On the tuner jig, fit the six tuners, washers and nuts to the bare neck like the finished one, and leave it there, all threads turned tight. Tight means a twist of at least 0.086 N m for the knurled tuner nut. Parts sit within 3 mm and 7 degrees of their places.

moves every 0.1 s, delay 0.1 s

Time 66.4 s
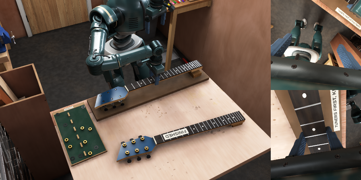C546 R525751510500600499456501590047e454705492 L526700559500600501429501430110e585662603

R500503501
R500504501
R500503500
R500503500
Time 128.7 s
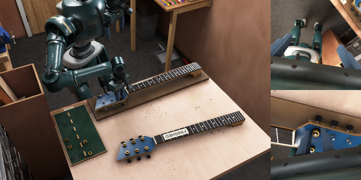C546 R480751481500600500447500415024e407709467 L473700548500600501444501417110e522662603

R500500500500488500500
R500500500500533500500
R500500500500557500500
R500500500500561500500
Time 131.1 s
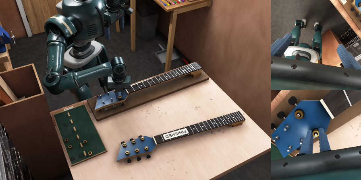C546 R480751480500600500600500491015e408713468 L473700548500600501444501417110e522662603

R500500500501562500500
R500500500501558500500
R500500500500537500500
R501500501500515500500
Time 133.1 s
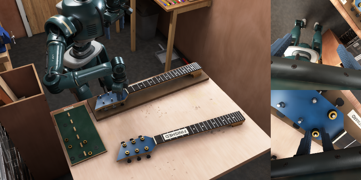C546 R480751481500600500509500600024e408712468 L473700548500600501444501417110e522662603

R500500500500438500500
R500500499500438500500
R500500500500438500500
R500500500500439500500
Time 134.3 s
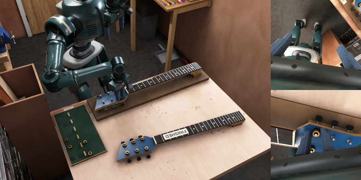C546 R480751481501600500447500415024e407709467 L473700548500600501444501417110e522662603

R500500500500488500500
R500500500500533501500
R500500500500556501500
R500500500500562500500
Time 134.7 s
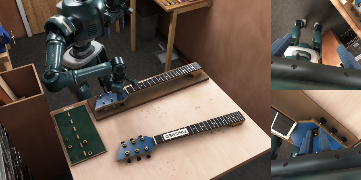C546 R480751481500600500467500406015e408709467 L473700548500600501444501417110e522662603

R500500500500562500494
R500500500500562500504
R500500500500562500500
R500500500499562500500e501500500
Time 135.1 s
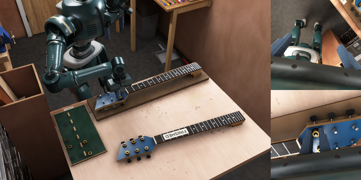C546 R480751480500600501406500467015e408710467 L473700548500600501444501417110e522662603

R500500500500562500500
R500500500500561500500
R500500500500562500500
R500500501500562500500
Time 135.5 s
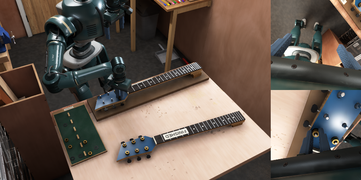C546 R480751480500600500415500552015e408710467 L473700548500600501444501417110e522662603

R500500501500562500500e500499500
R500501500500561500500
R500501500500562500500
R500501500500562500500
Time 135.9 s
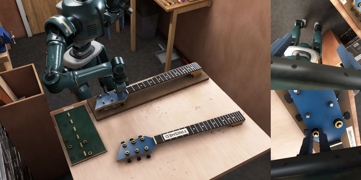C546 R480751480500600500487500599015e408711467 L473700548500600501444501417110e522662603

R501501500500562500500
R501501500500562500500
R501501500500562500500
R500501500500561500500
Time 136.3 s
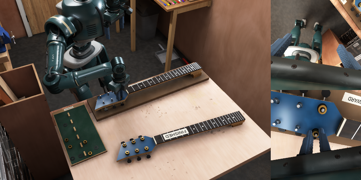C546 R480751481500600500569500572015e408712468 L473700548500600501444501417110e522662603

R500501500500562500500
R500501500500562500500e500500500
R500501500500562500500
R500501500500562500500
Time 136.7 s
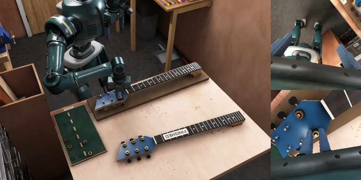C546 R480751481500600500600500492015e408713468 L473700548500600501444501417110e522662603

R500501500500562500500
R500501500500558500500
R500501500500537500500
R500501500500514500500
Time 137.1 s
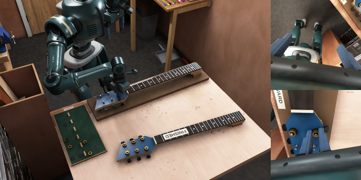C546 R480751481501600500557500418015e408714468 L473700548500600501444501417110e522662603

hold
R500501500500500500500
hold
R500501500500496500510
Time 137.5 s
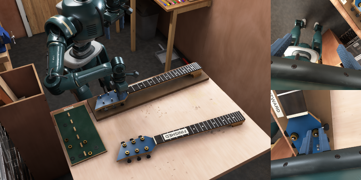C546 R480751481501600500546500411015e408715468 L473700548500600501444501417110e522662603

R500501500500476500509
R500500500500454500500
R500499500500443500500
R500499500500441500500
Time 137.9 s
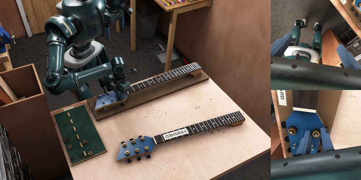C546 R480752481500600500579500439024e408714468 L473700548500600501444501417110e522662603

R500500500500441500500
R500500500500441500500
R500500500500441500500
R500500500500441500500
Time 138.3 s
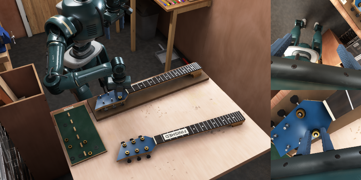C546 R480752481500600500598500519024e408713468 L473700548500600501444501417110e522662603

R500500499499441500500
R500500499499441499500
R500499500500441500500
R500499500500441500500
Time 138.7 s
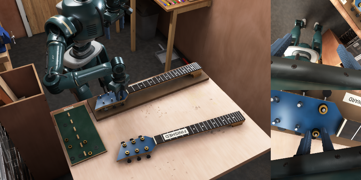C546 R480752480501600500550500587024e408712468 L473700548500600501444501417110e522662603

R500500500500442500500e499494499
R500500500500441500500
R500500500500441500500
R500500500500441500500
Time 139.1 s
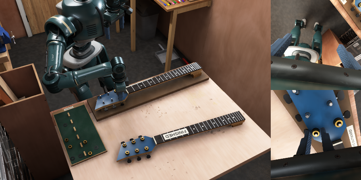C546 R480751480501600500468500595024e407710467 L473700548500600501444501417110e522662603

R500500500500441500500
R500500500500441500500
R500500500500441500500
R500500500500449500486
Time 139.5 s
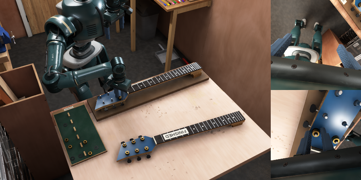C546 R480751481501600500408500538024e407710467 L473700548500600501444501417110e522662603

R500500500500486500500
R500500500500528500500
R500500500500550500500
R500500500500554500500
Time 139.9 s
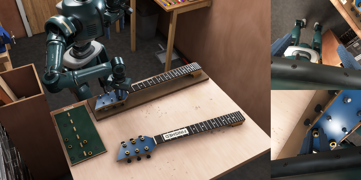C546 R480751481501600500407500536014e407710467 L473700548500600501444501417110e522662603

R500500500500554500495
R500500500500555500500
R500500500500555500500e501499500
R500500500500554500500
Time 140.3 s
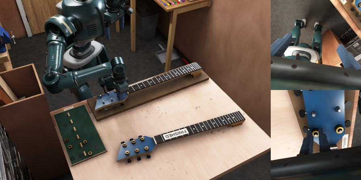C546 R480751481501600500460500592014e408711467 L473700548500600501444501417110e522662603

R500500500500554500500
R500500500500554500500
R500500500500554500500
R500500500500553500500
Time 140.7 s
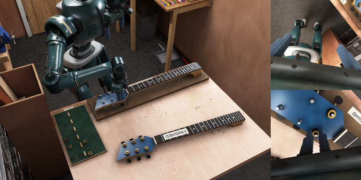C546 R480751480500600500536500593014e408711468 L473700548500600501444501417110e522662603

R500500500500546500500
R500500500500536500500
R500500500500525500500
R500500500500488500500
